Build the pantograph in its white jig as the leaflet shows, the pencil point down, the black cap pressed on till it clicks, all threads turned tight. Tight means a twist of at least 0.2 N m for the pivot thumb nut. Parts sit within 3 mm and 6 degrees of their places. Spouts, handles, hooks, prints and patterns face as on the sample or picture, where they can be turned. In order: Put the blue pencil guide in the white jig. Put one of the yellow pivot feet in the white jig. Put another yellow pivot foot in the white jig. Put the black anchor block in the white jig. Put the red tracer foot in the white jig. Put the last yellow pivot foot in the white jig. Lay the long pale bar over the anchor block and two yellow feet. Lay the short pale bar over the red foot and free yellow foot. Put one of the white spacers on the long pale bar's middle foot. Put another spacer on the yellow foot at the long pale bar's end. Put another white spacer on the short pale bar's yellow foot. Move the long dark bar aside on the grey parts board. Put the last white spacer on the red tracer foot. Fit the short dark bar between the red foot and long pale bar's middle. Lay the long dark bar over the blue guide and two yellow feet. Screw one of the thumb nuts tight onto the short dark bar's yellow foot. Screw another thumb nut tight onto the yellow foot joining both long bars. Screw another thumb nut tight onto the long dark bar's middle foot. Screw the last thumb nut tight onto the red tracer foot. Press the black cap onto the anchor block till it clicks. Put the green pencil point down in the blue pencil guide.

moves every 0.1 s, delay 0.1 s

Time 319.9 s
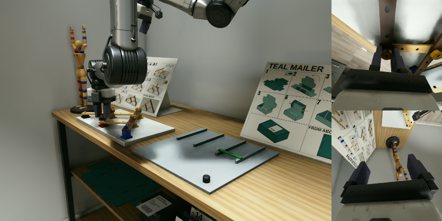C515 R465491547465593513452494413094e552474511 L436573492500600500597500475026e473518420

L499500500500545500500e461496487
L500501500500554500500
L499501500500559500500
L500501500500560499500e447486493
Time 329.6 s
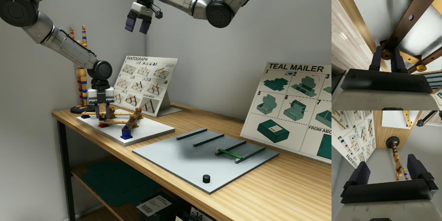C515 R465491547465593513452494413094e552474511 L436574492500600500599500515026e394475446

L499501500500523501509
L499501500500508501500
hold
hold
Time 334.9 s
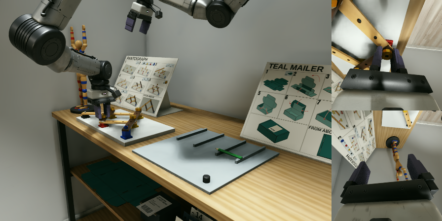C515 R465491547465593513452494413094e552474511 L436574493500600500415500448024e418500418

L500501499500560500500
L500501499500559501500
L500501499499559501500
L499501499499560500500
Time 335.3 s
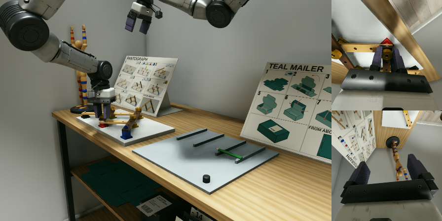C515 R465491547465593513452494413094e552474511 L436574493500600501406500533024e406491426

L499501499499560500500
L499501499500559501500
L499501499500559501500
L499501500500560501500
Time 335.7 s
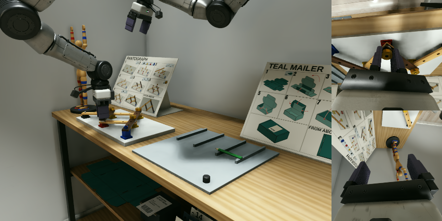C515 R465491547465593513452494413094e552474511 L436574492501600500466500594024e399484434

L499501500500560501500
L499501500500560501500
L499501500500560501500
L499501500500559501500
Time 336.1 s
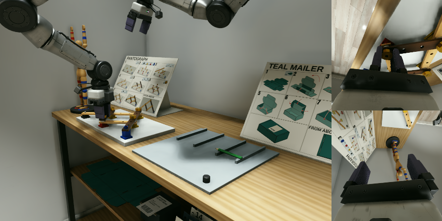C515 R465491547465593513452494413094e552474511 L436574492501600500552500585024e396479441

L499501501500559501500
L499501501500558501500
L499501501500551500500
L499501501500540500511
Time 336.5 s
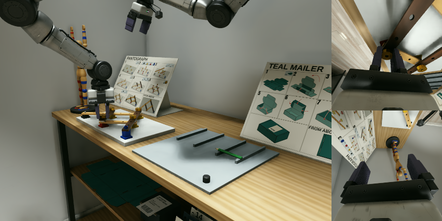C515 R465491547465593513452494413094e552474511 L436574492500600500599500515024e394475447

L500501501500523501500
L500501501500508501500
hold
L501500501500497500500
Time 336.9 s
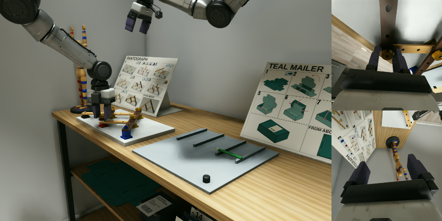C515 R465491547465593513452494413094e552474511 L436575492500600499597500477035e393474449

L500500501501481500500
L500500500501463500500
L501499500500450500500
L501499501500443500500
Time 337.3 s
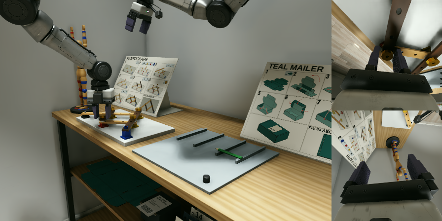C515 R465491547465593513452494413094e552474511 L436575492500600500600500505035e394475447

L500500501500441500500e505511484
L500500500500442500500
L500500499500446500500
L500500500500454500465
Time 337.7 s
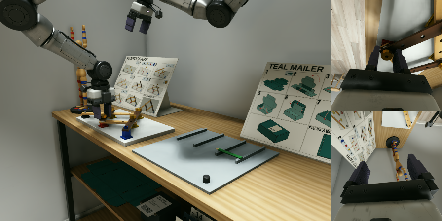C515 R465491547465593513452494413094e552474511 L436574492500600500562500578035e396479441

L500500500500473500500
L500500500
hold
L500500500500500500500
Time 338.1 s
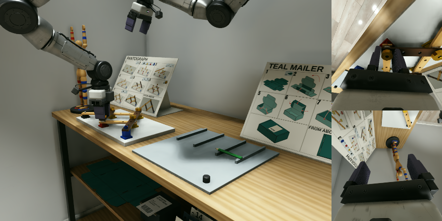C515 R465491547465593513452494413094e552474511 L436574492500600500523500597027e397481438

L500500500
hold
hold
L500500500500514500500
L500501500500529500500
